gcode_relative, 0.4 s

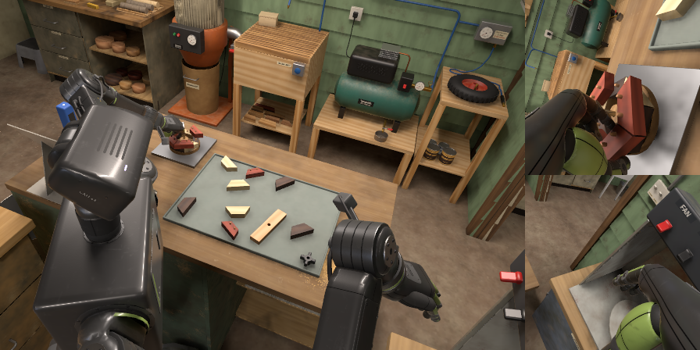R 490 -198 430, 0 0 -100, 100 0 0, 96, tips 15 -12 123, 21 106 124, 4 106 125, -13 107 122, -28 104 102. L 114 771 73, -14 36 -92, -89 -45 -4, 24, tips 15 -20 124, 15 -74 125, 6 -43 72, -10 -40 63, -22 -39 56. Base. Camera 185 -458 991, 18 72 -67, 98 -19 7

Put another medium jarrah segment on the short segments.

T2 G91 G1 X-1.0 Y-0.2 Z8.9 A0.0 B0.0 C0.0 S24.4
T2 M100 (middle) 0.0 -0.8 1.9
T2 M100 (ring) 0.0 -0.5 1.1
T2 M100 (little) 0.2 0.7 2.8
